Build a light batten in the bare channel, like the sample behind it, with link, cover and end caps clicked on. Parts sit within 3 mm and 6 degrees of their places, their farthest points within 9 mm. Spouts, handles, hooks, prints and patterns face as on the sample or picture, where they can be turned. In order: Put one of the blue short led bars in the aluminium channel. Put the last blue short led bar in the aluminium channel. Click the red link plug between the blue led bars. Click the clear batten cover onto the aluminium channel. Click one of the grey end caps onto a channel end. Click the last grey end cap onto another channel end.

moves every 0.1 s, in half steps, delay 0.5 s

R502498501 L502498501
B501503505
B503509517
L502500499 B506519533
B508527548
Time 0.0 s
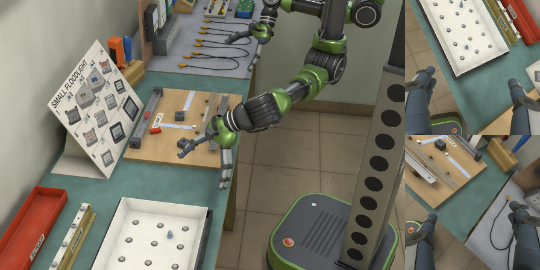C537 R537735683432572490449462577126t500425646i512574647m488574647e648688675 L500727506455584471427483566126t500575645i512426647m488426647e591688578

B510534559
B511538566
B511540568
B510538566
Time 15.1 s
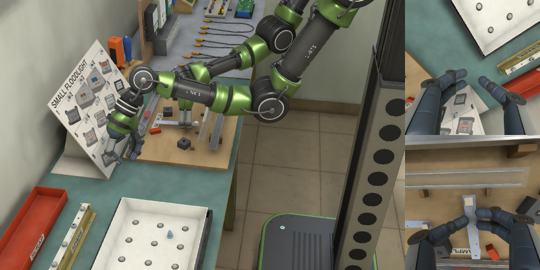C537 R488760606501600504494504400010t500486630i512513631m488513631e564688625 L446729521497600497425496434020t500519645i512482647m488482647e546692537

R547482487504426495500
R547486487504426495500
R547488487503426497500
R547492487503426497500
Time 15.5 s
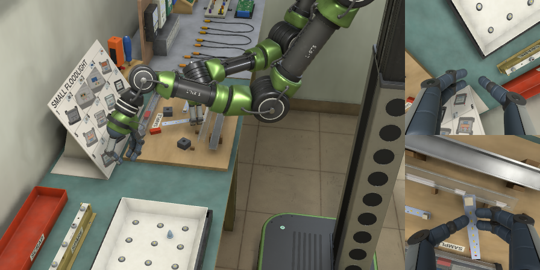C537 R495755603501600505531505405010t500486630i512513631m488513631e576695628 L446729521497600497425496434020t500519645i512482647m488482647e546692537

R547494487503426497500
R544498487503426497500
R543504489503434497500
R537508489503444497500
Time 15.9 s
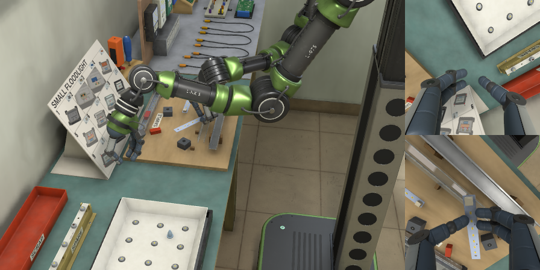C537 R502753601501600508567505426010t500486630i512513631m488513631e587699633 L446729521497600497425496434020t500519645i512482647m488482647e546692537

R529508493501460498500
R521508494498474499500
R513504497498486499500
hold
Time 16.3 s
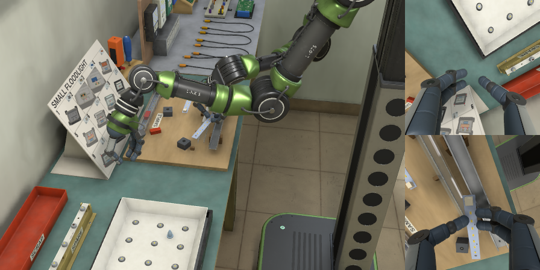C537 R509752599499600510591505459010t500486630i512513631m488513631e596701639 L446729521497600497425496434020t500519645i512482647m488482647e546692537

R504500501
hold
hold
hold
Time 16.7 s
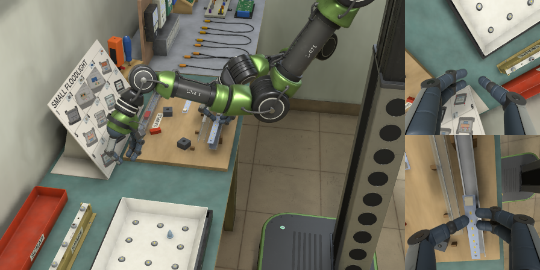C537 R514754597498599510598504481010t500486630i512513631m488513631e600702642 L446729521497600497425496434020t500519645i512482647m488482647e546692537

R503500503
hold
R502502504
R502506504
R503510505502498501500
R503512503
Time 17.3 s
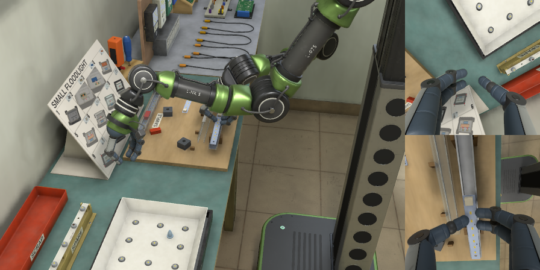C537 R514754597498600510598503482010t500486630i512513631m488513631e601702642 L446729521497600497425496434020t500519645i512482647m488482647e546692537

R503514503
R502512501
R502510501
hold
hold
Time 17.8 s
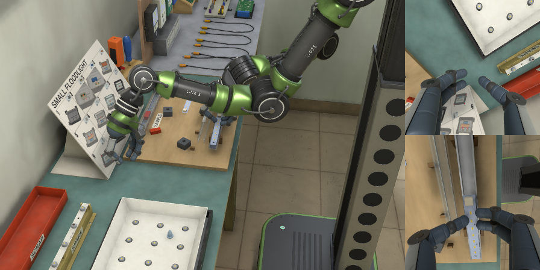C537 R514755598498599510598504483010t500486630i512513631m488513631e601702642 L446729521497600497425496434020t500519645i512482647m488482647e546692537

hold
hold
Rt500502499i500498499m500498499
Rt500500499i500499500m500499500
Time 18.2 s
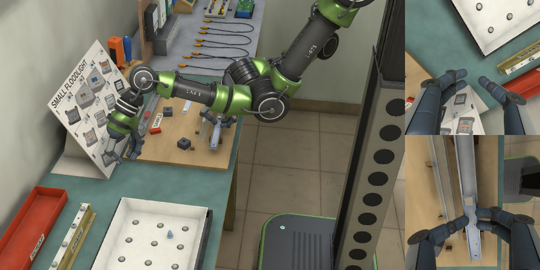C537 R514757598498599511599504483010t500486630i512513631m488513631e601702642 L446729521497600497425496434020t500519645i512482647m488482647e546692537

Rt500498500i500502500m500502500
Rt500497500i500503500m500503500
Rt500495500i500506500m500506500
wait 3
R502494501t500495500i500505500m500505500
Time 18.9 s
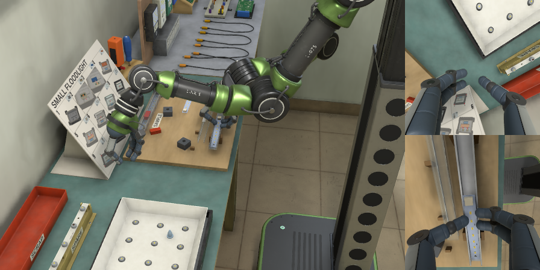C537 R514757598498599510599504483011t500485629i512513631m488513631e601702642 L446729521497600497425496434020t500519645i512482647m488482647e546692537

R502488501
R502476501
R503464503
R503458503
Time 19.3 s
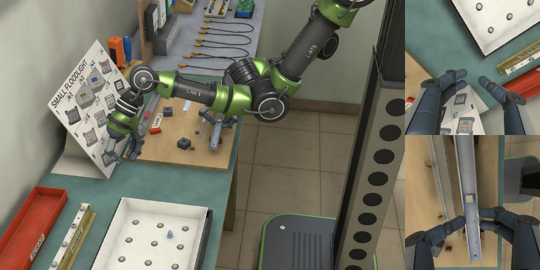C537 R514757598498599510599504483021t500481629i512518631m488518631e601702642 L446729521497600497425496434020t500519645i512482647m488482647e546692537

R504464501
R503474500
hold
R502492501
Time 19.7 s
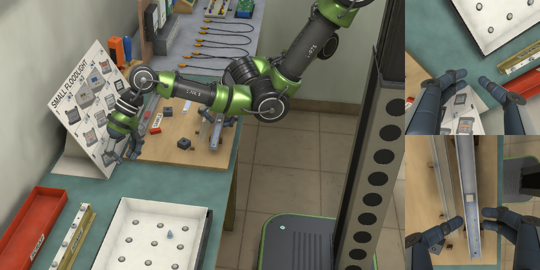C537 R514754598498599510599504483030t500476629i512523631m488523631e601702642 L446729521497600497425496434020t500519645i512482647m488482647e546692537

hold
hold
hold
Li500499500m500499500
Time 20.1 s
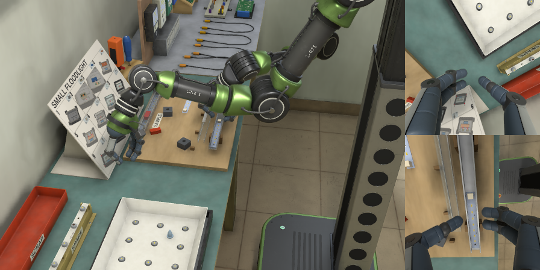C537 R514750598498599510599504483030t500476629i512523631m488523631e601702642 L446729521497600497425496434020t500519645i512482647m488482647e546692537

Lt500508502i500491502m500491502
Lt500526505i500474505m500474505
Lt500544503i500461503m500461503
Lt500545499i500453498m500453498
Lt500532496i500465495m500465495
Lt500518495
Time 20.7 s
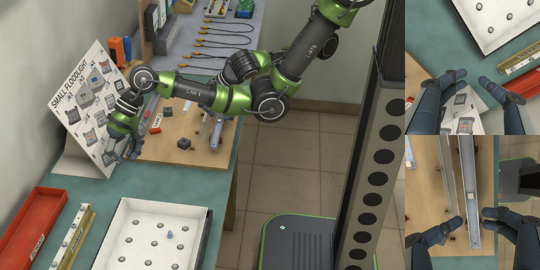C537 R514749598498599510599504483030t500476629i512523631m488523631e601702642 L446729521497600497425496434023t500521646i512480647m488480647e546692537

hold
hold
hold
Rt500494507i500506506m500506506
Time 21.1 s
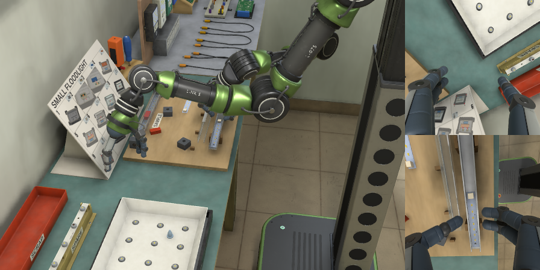C537 R514749598498599510599504483030t500476629i512523631m488523631e601702642 L446729521497600497425496434117t500568648i512434649m488434649e546692537

Rt500478515i500521514m500521514
Rt500460516i500539516m500539516
Rt500459511i500544510m500544510
hold
Rt500485499i500516499m500516499
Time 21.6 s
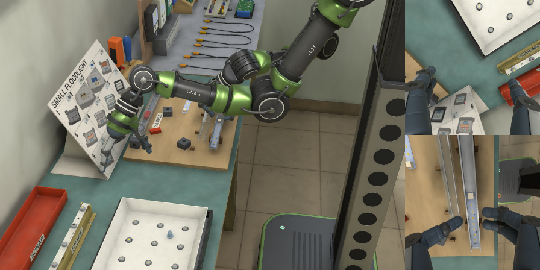C537 R514749598498599510599504483030t500476629i512523631m488523631e601702642 L446729521497600497425496434126t500575645i512426647m488426647e546692537

Rt500493498i500505499
hold
R502498501t500502499i500496500m500496500 L503498503t500495500i500504500m500504500
R498496506499502502500t500511500i500488500m500488500 L504498508t500487500i500512500m500512500
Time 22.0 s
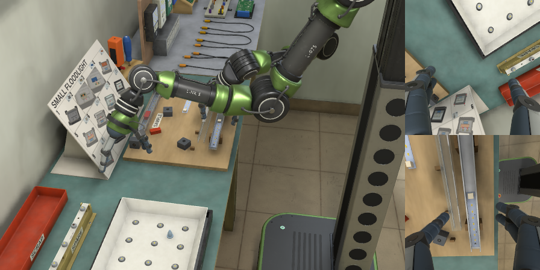C537 R514749598498599510599504483112t500435647i512565648m488565648e601702642 L446729521497600497425496434126t500575645i512426647m488426647e546692537

R493490512499504504500t500512500 L507498516i500512500m500512500
R483482530499502514500t500511499i500490499m500490499 L513498534500504500500t500488500i500511500m500511500
R473474548500500526500t500511499i500490499m500490499 L521500556500508500500t500488500i500511500m500511500
R466466570503492541500t500511500i500489500m500489500 L530502584500516500500t500488500i500511500m500511500
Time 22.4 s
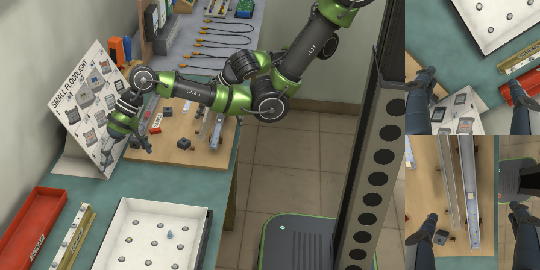C537 R514749598498599510599504483126t500425646i512574647m488574647e601702642 L446729521497600497425496434126t500575645i512426647m488426647e546692537

R460460586505486553500t500513500i500488500m500488500 L537504603500520500500t500488500i500511500m500511500
R459458601512476561500t500513500i500488500m500488500 L543510618500526500500t500488497i500511499m500511499
R461458608519472565500t500512500i500488500m500488500 L545512628500528500500t500488493i500511495m500511495
R462460609526468563500t500512500i500488500m500488500 L547516632500530500500t500487487i500512490m500512490
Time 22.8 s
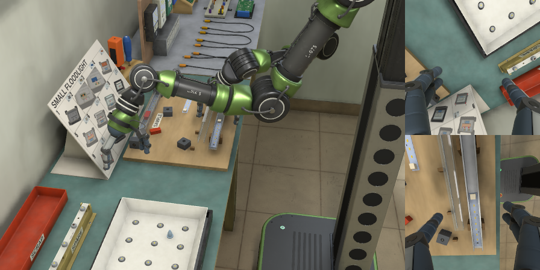C537 R512748600494599510598508482105t500439645i512560647m488560647e603702644 L447729524497600498424496435104t500561646i512440647m488440647e547693539

R466464604528468557500t500512500i500488500m500488500 L546518633500530500500t500488486i500513485m500513485
R471468598530468548500t500511500i500488500m500488500 L544520632501530498500t500489490i500511488m500511488
R475474591531470541500t500504500i500497500m500497500 L546522633503530500500t500489495i500510493m500510493
R478478583530474533500t500502500i500498500m500497500 L545524631503530500500t500490499i500510498m500510498
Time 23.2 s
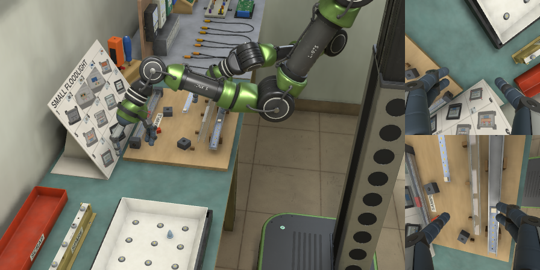C537 R505742614465593511593536491076t500454645i512547647m488547647e616702652 L453730540497600497417496444076t500546644i512453646m488453646e554696544

R481480577528476528500t500502500i500498500m500498500 L547524629502530501500t500495499i500511499m500511499
R483480568527480524500t500506499i500495499m500495499 L541522617500528500500t500495500i500506500m500506500
R485482563524482517500t500501500i500499500m500499500 L539520604500524500500t500495500i500505500m500505500
R486484558523482513500t500505499i500496499m500496499 L533518595501522498500t500494498i500503499m500503499
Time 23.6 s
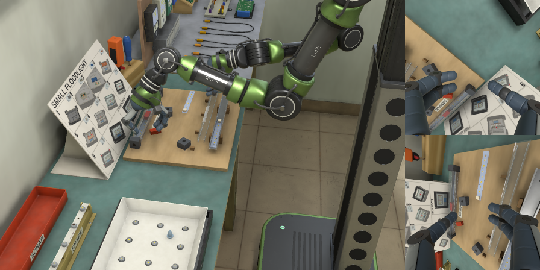C537 R498735631437576516577562514049t500467645i512533647m488533647e629700655 L460733562497600498409496459045t500531630i512469632m488469632e560697548

R485484563525480510500t500498500i500500501m500500501 L536522602503524500500t500497500i500502500m500502500
R483484571529478508500 L540524615503528500500t500495497i500505498m500505498
R481482580533474507500i500501500m500501500 L545528625501530498500t500501501i500501500m500501500
R482482588539470503500 L545530628500530500500t500501501
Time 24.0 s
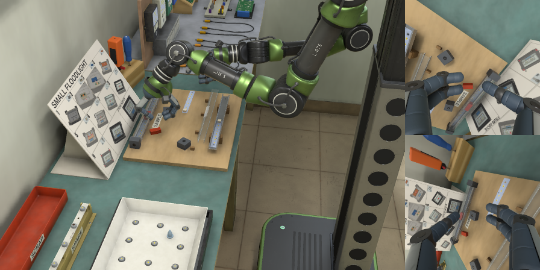C537 R494732644424562517564569534043t500470645i512530646m488530646e633699651 L467737582496600498403496474027t500523629i512479631m488479631e563698552

R481480596542464499500 L545532628500530500500
R482480604548458492500 L544534626502530501500
R481480611550452484500 L543536624503528500500
R483482615554448475500 L541538617503526500500i500499500m500499500
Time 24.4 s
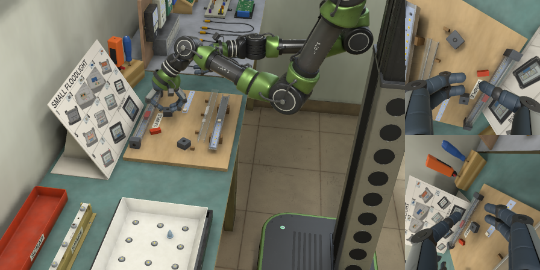C537 R491729655418555517555567550043t500470645i512530647m488530647e631700645 L472741600496600499401496488018t500518628i512483630m488483630e564697556

R486486615552444465500 L536536602503522500500
R491488612550444458500 L529532581500518500500
R496490606543446450500 L521524556
R502492598539450446500 L515516535
